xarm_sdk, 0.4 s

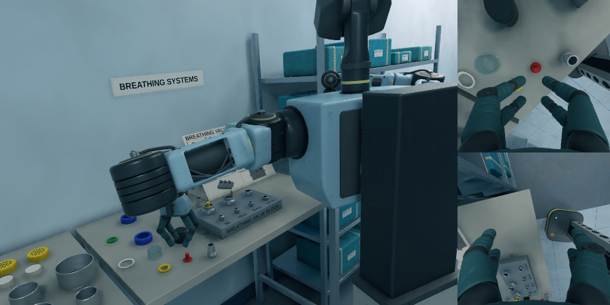R 433 -242 236, 0 0 -100, -99 -13 0, 112, tips 19 -66 131, 19 66 131, -19 66 131, -19 -66 131. L 278 404 81, 0 0 -100, -56 -83 0, 24, tips 18 20 131, 19 -20 131, -19 -21 131, -19 20 131. Base. Camera -528 543 525, 90 -34 -25, -38 -92 -9
right.set_servo_cartesian([433.4, -241.6, 235.8, 180.0, 0.0, -82.6])
right.set_gripper_position(850)
right.move_thumb(18.6, -65.9, 131.1)
right.move_index(18.6, 65.7, 131.2)
right.move_middle(-18.6, 65.7, 131.2)
right.move_ring(-18.6, -65.7, 131.2)
left.set_servo_cartesian([278.0, 404.2, 80.9, 180.0, -0.3, -33.7])
left.set_gripper_position(180)
left.move_thumb(18.4, 20.0, 131.1)
left.move_index(18.6, -19.9, 131.1)
left.move_middle(-18.6, -20.6, 130.6)
left.move_ring(-18.6, 20.1, 130.7)
base.move(0.0, 0.0, 0.0)

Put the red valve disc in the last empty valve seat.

right.set_servo_cartesian([433.5, -241.6, 235.8, 179.9, -0.1, -82.6])
left.set_servo_cartesian([275.9, 400.1, 57.9, 179.9, -0.2, -33.7])
left.set_gripper_position(181)
left.move_thumb(18.2, 20.2, 131.1)
left.move_index(18.6, -20.0, 131.0)
left.move_middle(-18.6, -20.6, 130.5)
left.move_ring(-18.6, 20.2, 130.7)
base.move(0.1, 0.1, 0.0)
